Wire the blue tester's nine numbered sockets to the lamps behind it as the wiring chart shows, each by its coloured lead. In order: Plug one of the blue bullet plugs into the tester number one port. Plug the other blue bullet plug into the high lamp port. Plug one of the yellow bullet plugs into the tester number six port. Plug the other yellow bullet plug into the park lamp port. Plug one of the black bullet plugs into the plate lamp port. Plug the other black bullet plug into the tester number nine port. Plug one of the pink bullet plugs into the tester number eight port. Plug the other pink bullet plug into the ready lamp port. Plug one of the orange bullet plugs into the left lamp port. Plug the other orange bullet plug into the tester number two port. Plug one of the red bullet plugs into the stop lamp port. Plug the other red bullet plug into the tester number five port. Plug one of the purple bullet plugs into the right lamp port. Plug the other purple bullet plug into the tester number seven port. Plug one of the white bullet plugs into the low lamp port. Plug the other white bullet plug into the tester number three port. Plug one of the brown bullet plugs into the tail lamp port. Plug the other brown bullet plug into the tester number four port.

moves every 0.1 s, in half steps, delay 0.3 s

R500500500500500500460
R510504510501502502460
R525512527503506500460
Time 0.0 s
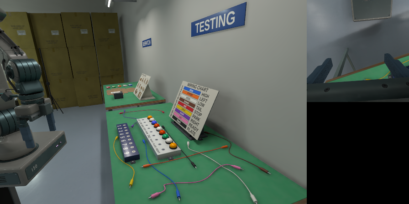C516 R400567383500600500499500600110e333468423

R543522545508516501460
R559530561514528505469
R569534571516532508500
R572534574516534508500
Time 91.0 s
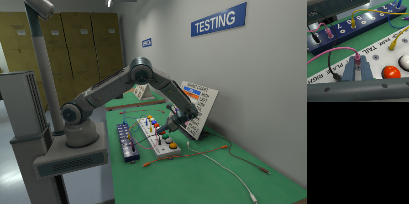C516 R498611469420558515518499598010e486518432

R500504500
R499508498
R499514498
R500516500
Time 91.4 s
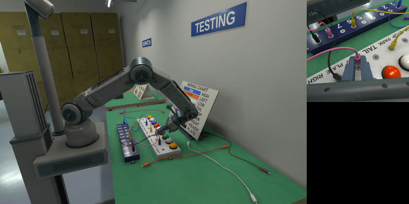C516 R498611469420558515518499598010e487519432

R500518500e508518494
R500520500
R500526500
R500530500
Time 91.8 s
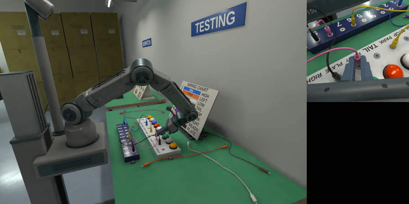C516 R498614469420558515518499598010e488521431

R500532500499500496500
R499534498
R500534500
R500532500
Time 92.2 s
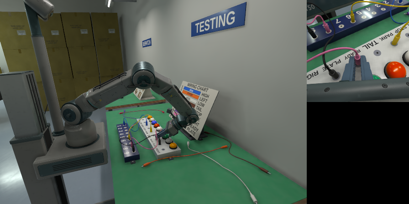C516 R498617469419556515517499598010e489524431

hold
hold
R500522500
R499512498499500496500
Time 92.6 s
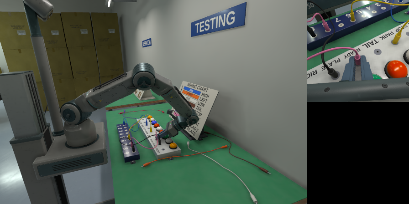C516 R498618469419556515517499598010e490525431

R499504498
R500496500
R500494500499500498500
hold
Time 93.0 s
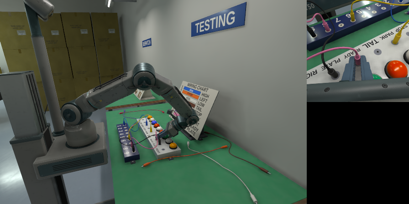C516 R498618469419557515517499598010e489524431

hold
R500494500500500500517
hold
hold
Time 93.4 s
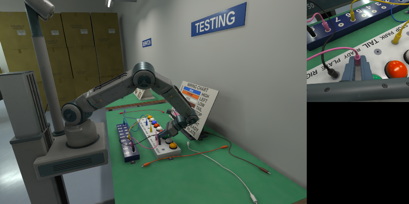C516 R498618469419557515517499598013e489523431

hold
R502500499
R516486495
R535470494
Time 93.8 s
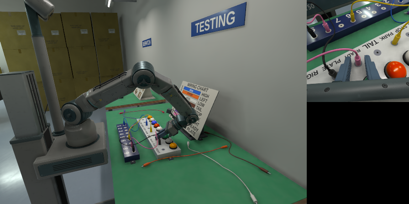C516 R498617469419557515517499598027e489523431

R553446491500496497500
R559426489501492494500
R551414482503482490500
R534418475504474485500
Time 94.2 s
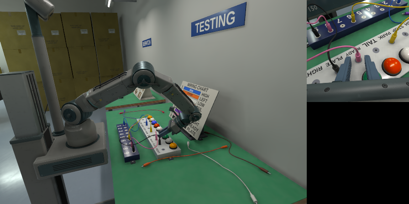C516 R505611468420558514516499599027e488522432

R504434455504468482500e465442489
R474454435504466482500
R453476423504464485500
R444494424502464486500
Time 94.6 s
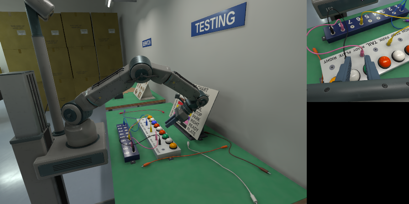C516 R511593460426567500496495600027e484513433

R443514425500464490500
R448530426498464491500
R459552434498462491500
R467566442498462494500e495498486
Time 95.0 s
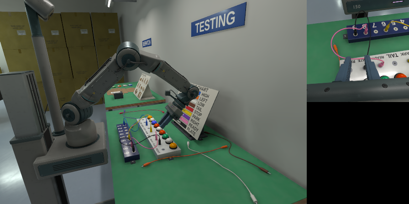C516 R499593444435574482469495595027e472500428

R478572454496466495500e512512489
R487570465498470497500
R492558476498478497500
R497544485497488500500
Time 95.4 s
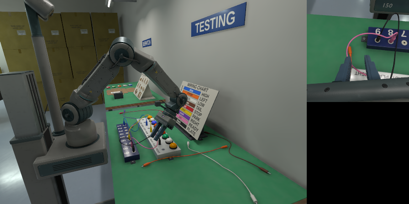C516 R493605433444576467448498585027e470498425

R500524493
R500510497500498500500
hold
hold
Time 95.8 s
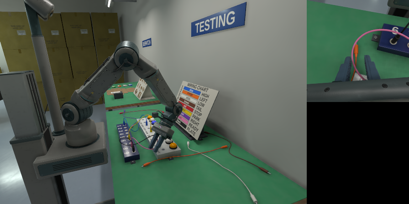C516 R492615429448576460439500579027e474502425

hold
R500496500
R500478500
R500456497500502500500
R501434494
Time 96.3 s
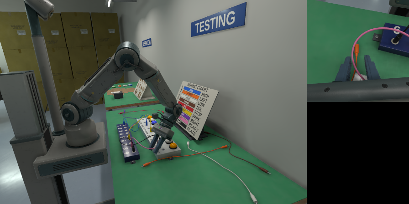C516 R492615429449576460438500579027e474502425

R502424486500504500500
R504438462e460468482
R504466438500504500500
R497510435500504500500
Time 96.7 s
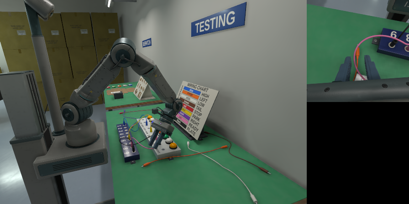C516 R493603428448576461440500580027e467495426

R488546447500504500500
R478570467500504500500
R471576484499504498500
R473570507499504498500
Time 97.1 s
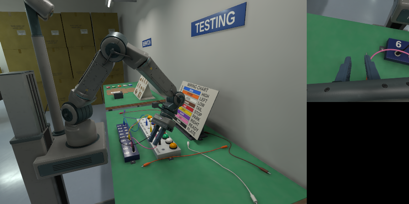C516 R493601417448577463442500581027e465495420

R475560523
R481548531502502499500e524526499
R486538535502502499500
R493534528
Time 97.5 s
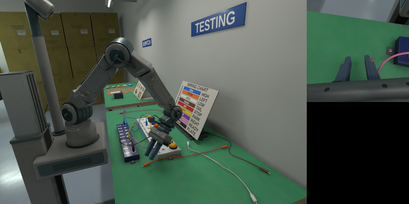C516 R486618416447577464444501583027e471501419

R496532515
R499526506
R500520503
hold
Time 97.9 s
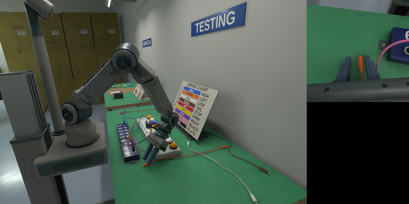C516 R484625421447577465445500584027e475506419

R500502500
R500502500500500500473
hold
hold
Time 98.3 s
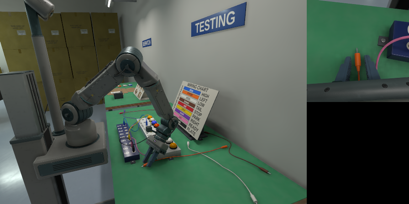C516 R484628422447577465445500584027e477507420

hold
hold
hold
R506484488502500499500
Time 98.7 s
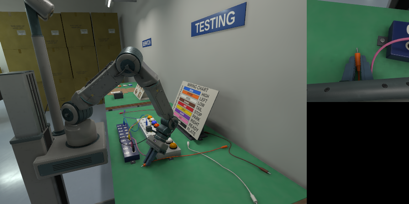C516 R484628422446577465445500584010e477508420

R513462478503500498500
R520434473510496497500
R525416477519494499500
R533402484525492497500e433446473
R535398494526492495500e432450478
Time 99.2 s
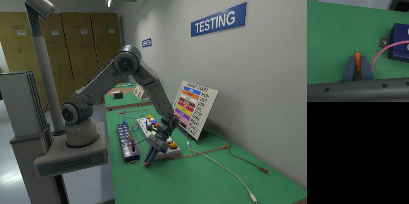C516 R487621418448579467444498583010e471502418

R535398511528490494500e440456492
R535402531528490494500e450462502
R527416560528490494500e460468510
R517432584527490493500e469472515
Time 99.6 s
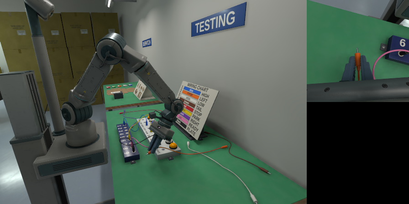C516 R493602417452585478440486579010e457491414

R506454602528488491500
R498470613530488490500
R492482618530490490500
R490486619530490490500
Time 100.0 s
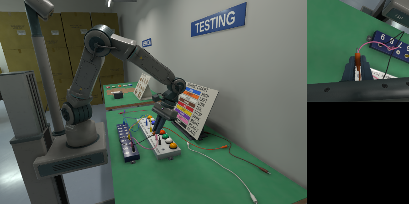C516 R498584434459591494431473568010e450485417

R488488618529488489500
R488490618528488487500e492494509
R489490620529488486500
R490488619531488487500
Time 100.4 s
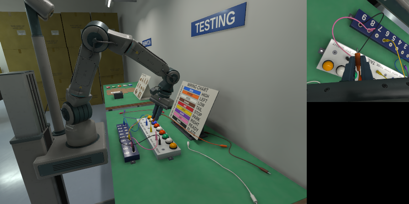C516 R496581459466593510424466555010e447482421

R488488618529488486500
R488490618528488484500
R488490618528488484500
R488490618528488484500
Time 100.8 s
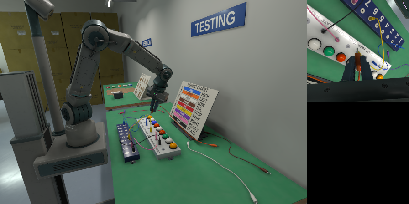C516 R494578481472593525417464541010e446481423

R486492619527490483500
R482496617527490483500
R476502617527490480500e534518512
R471510613527490480500e539520516
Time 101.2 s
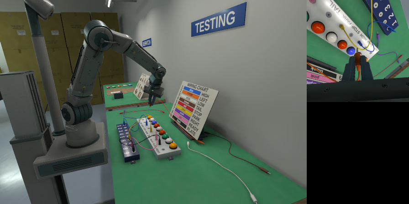C516 R491576506480589541409467527010e450482427

R461522606526490481500e538522524
R453536599526490481500
R452556583525490479500
R455574563523492478500
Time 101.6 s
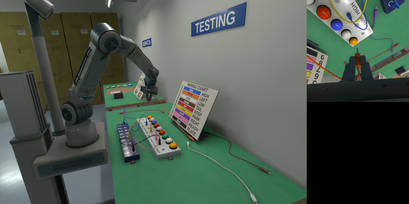C516 R484578533489581557403478512010e457486431

R465588543523492481500
R475594526520492483500
R485586511517494485500
R490572503512496486500
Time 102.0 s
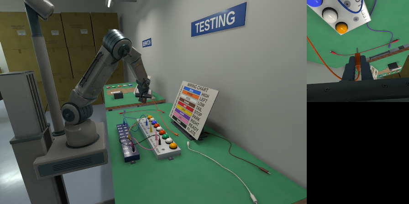C516 R475592547496571570400491503010e469495438

R493554498507498492500
R498540497502500496500
R500520497
R500506500500500500500
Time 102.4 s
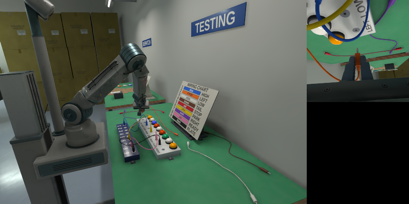C516 R473606549499565576400500499010e481508441

hold
R500500500
hold
R498508501
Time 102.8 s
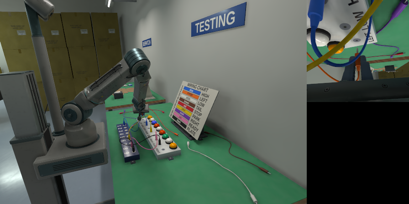C516 R473610548500564577400500499010e482510442

R500516500
R500518500
R499518498
R500518500
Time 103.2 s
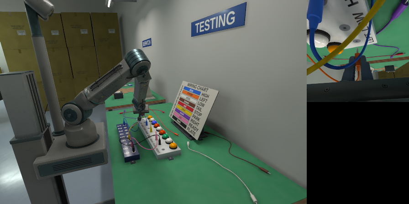C516 R473612548500564577400501499010e483511442

R500520500
R500528500
R499534498498500501500
R499536498
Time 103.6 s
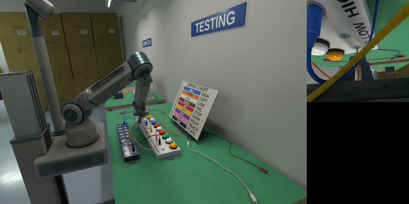C516 R473616548500564577400501499010e485514444

R500538500494500502500
R499536498
R500540500490500503500
R499542498
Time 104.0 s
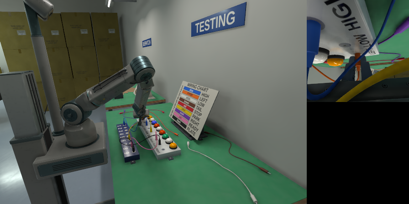C516 R473618548500563578400501500010e487518444

hold
R504504505500500500500
hold
hold
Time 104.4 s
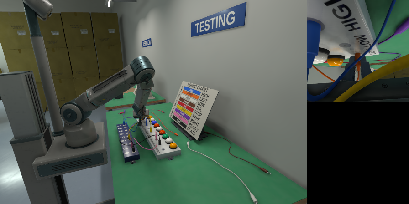C516 R473618548500562579400501500010e488519443

hold
hold
R502504503
R501502502
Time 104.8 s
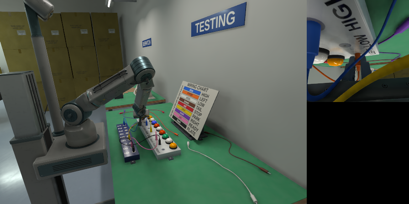C516 R473618548500562578400501499010e487518443

R501500502
R500498500
R498496501498500501500
R498494501494500502500
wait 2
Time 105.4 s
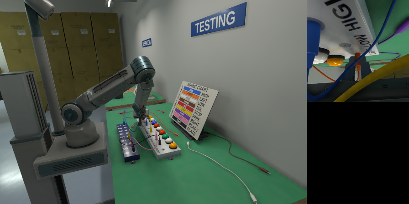C516 R473618548500563578400501500010e487517443

R497494500503500500517
hold
R499496498501500502500
hold
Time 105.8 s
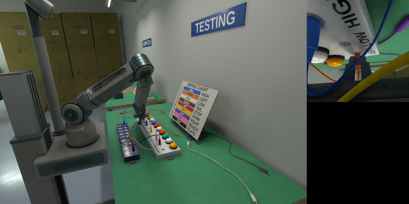C516 R473618549500565576400500500010e486515445

hold
R501490487
R500474470
R498450454496500498500
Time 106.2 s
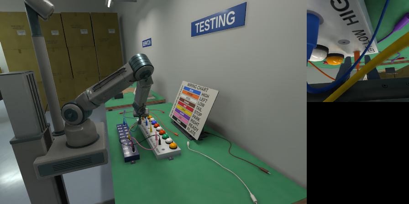C516 R473617549500564577400500500027e486515444

R500428446491498494500
R499426451481496491500
R502440462472496489500
R510452470465496486500
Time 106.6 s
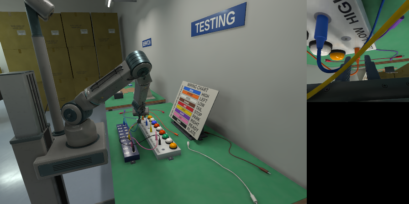C516 R473610542500566575400501500027e478504435

R519456471464494484500
R532464469464494484500
R539472469464494484500
R546480471463494487500
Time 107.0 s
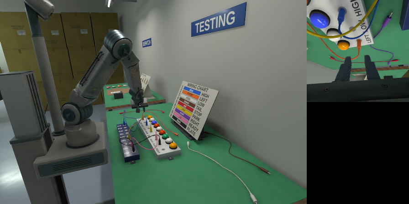C516 R475596532506582557401511494027e455484441

R550486470463494487500
R553492471463494487500
R553494474463494487500
R554498475462494488500
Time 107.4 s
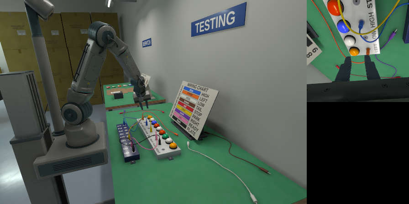C516 R484592526512593534403518486027e443477450

R555502474462494488500
R554506475462494488500
R551510475462494488500
R551516475463494490500
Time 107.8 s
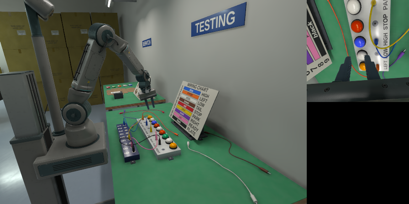C516 R494591521519598512405521477027e445479459

R550520473461494491500
R547524473462492493500
R544528475462492493500
R541532475462494493500
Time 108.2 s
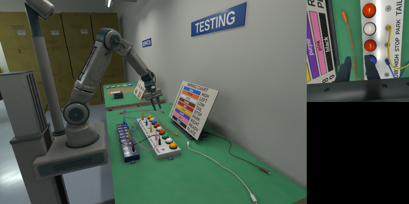C516 R505593516526596486408520467027e451484468

R539538476461494494500
R535542477461494494500
R532544476461494494500
R526542478464496494500
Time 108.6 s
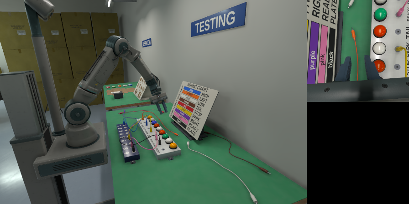C516 R514599510531587462411514457027e459494478

R523542481466496495500
R518538484475498496500
R515536487483498497500
R510524490492498499500
